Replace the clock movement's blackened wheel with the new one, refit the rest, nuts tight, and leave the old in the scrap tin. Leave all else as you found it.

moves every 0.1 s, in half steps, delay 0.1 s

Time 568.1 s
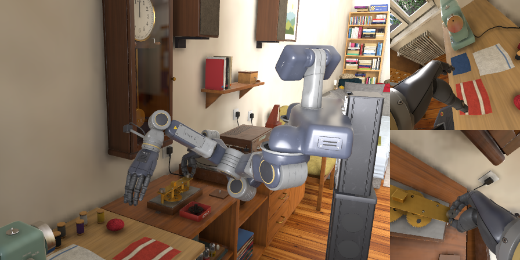C514 R495654649500600501429499571014t513531624i525563626m507556625r490540562l479539556e550639573 L456616510493599514532489594096t515512623i521394624m504394625r487393622l472396602e536601538

R497498488499554498500t507522492r500500497l500500498
R496498491500556500500
R495498489498554501500t511521493m498487494r500501497l500500498
R495496489498554501500
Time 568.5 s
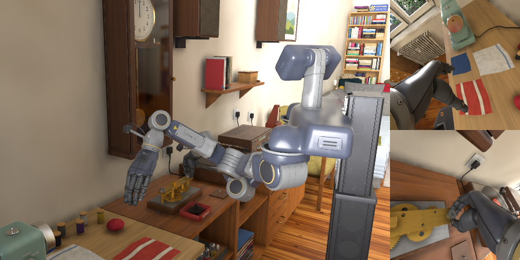C514 R495654648500600500463500593012t508532623i523562625m507557626r490540559l479540554e548637569 L456616510493599514532489594096t515512623i521394624m504394625r487393622l472396602e536601538

R495496489500550500500t514521493l500501498
R493496490500532500500
Rt509520493m500490495r499501499
hold
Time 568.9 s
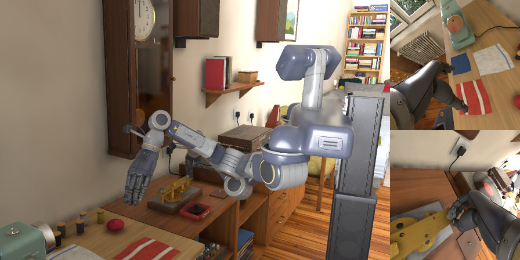C514 R496654648500600500491500600006t507535622i524562625m506551624r491541557l479541552e546635567 L456616510493599514532489594096t515512623i521394624m504394625r487393622l472396602e536601538

Ri498486496l500501499
Rr500501499
Rt509510497i498492498m498497498r500500501l500500501
Rt508495501i499503499m499510500r500499504l500499503
Rt508485503i499510500m500520502r500498508l500498505
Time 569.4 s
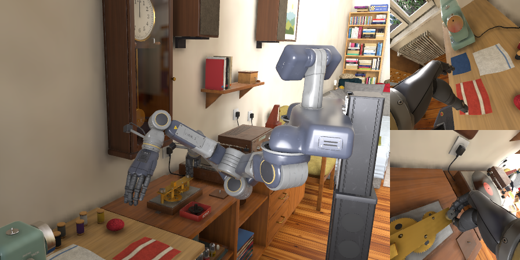C514 R496654648500600500491500600003t507537622i525561626m507550624r490542556l478541551e545634567 L456616510493599514532489594096t515512623i521394624m504394625r487393622l472396602e536601538

Rt509484503i500511500m501522502r500499507
Rt510485502i500510500m499519501
Rt503494500i500504500m499508500r500500502l501500502
Rt500499500i499500500m499500500r500500502
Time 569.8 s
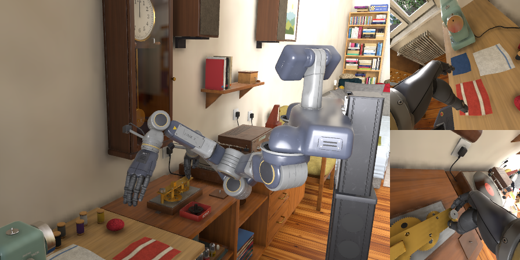C514 R494654647500600500491500600036t515522625i524572625m507573626r490540564l478539556e545634567 L456616509493599514531489594096t515512623i521394624m504394625r487393622l472396602e536601538

Ri500498500m500497500l501500502
Rt499502500l500500502
hold
hold
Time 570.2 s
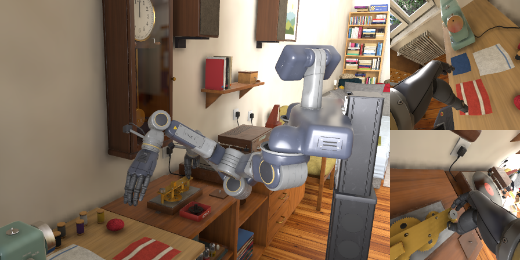C514 R495653647500600500491500600036t515521624i524572625m506573625r490540566l479539559e545634567 L456616509493599514532489594096t515512623i521394624m504394625r487393622l472396602e536601538

R501482497503494501500
R499464496504486502500t500499500i500501500m500501500
R497462488508464504500
R494470477513442506500
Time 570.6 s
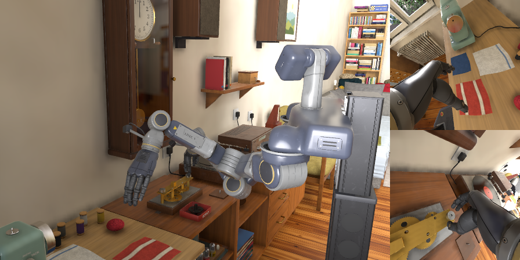C514 R494649647498600502482498598037t515521624i524573625m506573625r490540566l478539559e545634567 L456616509493599514532489594096t515512623i521394624m504394625r487393622l472396602e536601538

R489476462514434507500
R480480448514432507500e532526486
R472486432514430507500
R466490420514430507500
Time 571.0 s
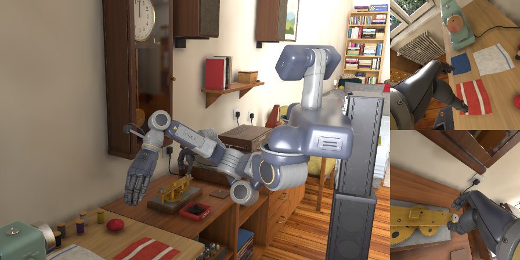C514 R490644638490599510437486576038t515520624i524573625m506574625r490540566l478539559e552640565 L456616509493599514532489594096t515512623i521394624m504394625r487393622l472396602e536601538

R463494416514432507500
R463498416514434507500
R467500421514434507500
R467498426514432507500
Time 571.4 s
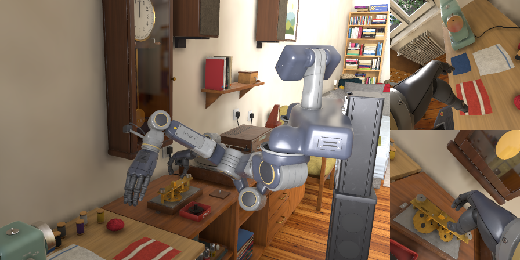C514 R481643620479597514409475533038t515520624i524573625m506574625r490540566l478539559e560645563 L456616509493599514531489594096t515512623i521394624m504394625r487393622l472396602e536601538

R469500429513430506500
R470500433513434506500
R475500445511446505500e486492507
R482500459508460504500e485492503
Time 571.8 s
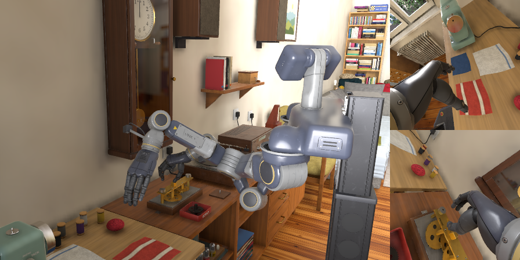C514 R473643604468594511407471478038t515520624i524573625m506574625r490540566l478539559e560646566 L456616509493599514532489594096t515512623i521394624m504394625r487393622l472396602e536601538

R492498477502478503500
R500498493500492500500
hold
hold
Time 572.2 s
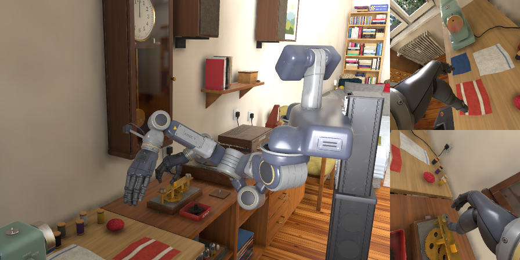C514 R471643601466594509410470467038t515520624i524573625m506574625r490540566l478539559e559645567 L456616509493599514532489594096t515512623i521394624m504394625r487393622l472396602e536601538

R494506502498502489500
R487514502493500476500
R482522502490500463500
R479526504489500459500
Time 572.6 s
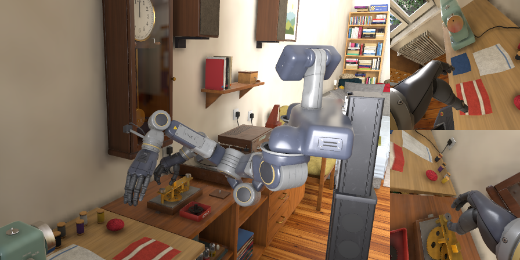C514 R470645601478597505407481468038t515520624i524573625m506574625r490540566l478539559e555643568 L456616509493599514532489594096t515512623i521394624m504394625r487393622l472396602e536601538

R483522504492500467500
R492518503496500479500
R499520498
R501520497t500504500i500496500m500496500
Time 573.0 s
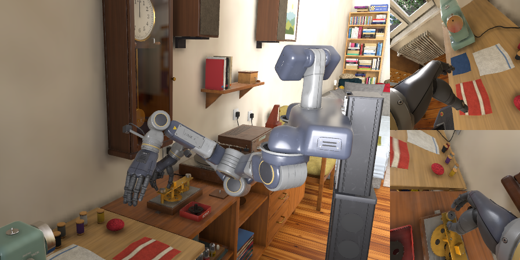C514 R467651602500600500405500469038t515520624i524573625m506574625r490540566l478539559e545635572 L456616509493599514532489594096t515512623i521394624m504394625r487393622l472396602e536601538

R501514497t500505500i500495500m500495500
Ri500495500m500495500
R502498499t500504500i500495500m500495500
Rt500504500i500495500m500495500
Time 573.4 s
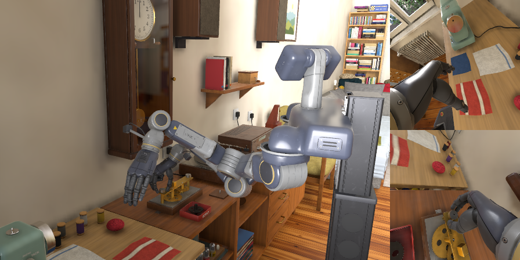C514 R467654602499600500405499469027t515525624i524568625m506568625r490540566l478539559e546636572 L456616509493599514532489594096t515512623i521394624m504394625r487393622l472396602e536601538

Rt500504500i500495500m500495500
Rt500504500i500495500m500495500
Rt499500500i500495500m500495500
Rt500506499i499497499m500497499
Rt501516495i498494497m500494496r500500497l501500498
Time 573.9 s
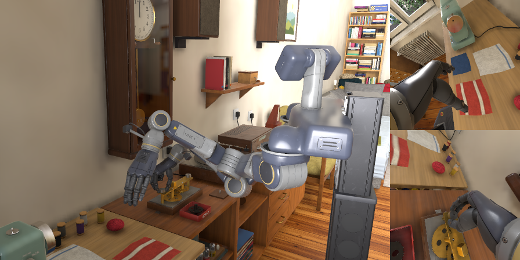C514 R467653602499600500405499469020t515527625i524562626m506563626r490540566l478539559e546636572 L456616509493599514531489594096t515512623i521394624m504394625r487393622l472396602e536601538

Rt502525491i498490496m499490494
Rt502526491i498489496m499489495r500500497l501500497
Ri498488496m499488495r500500497
Rr500500497l500500498
Rr500500497l500500498
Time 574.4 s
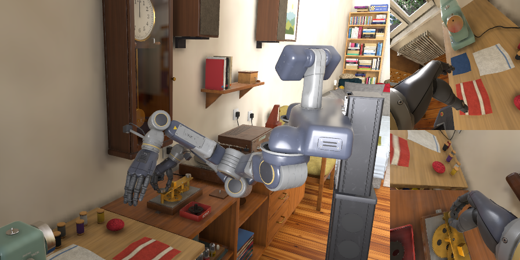C514 R467654602500600500405499469017t515530624i524562625m505563625r490540563l479539556e546636572 L456616509493599514532489594096t515512623i521394624m504394625r487393622l472396602e536601538

Rr500500497l500501498
hold
R500498500500506500500r500501497l500501498
R500498500500526500500
